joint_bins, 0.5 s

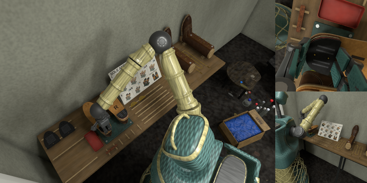R joints 137 23 53 122 -57 -59 4, 563 4 186, 1 1 -100, 95 -32 1, 51. Torso joints 611. Base. Camera 125 256 1299, 30 -44 -84, -85 -53 -3

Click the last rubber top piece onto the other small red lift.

127 128 127 128 127 129 128 150 129 128 128 128
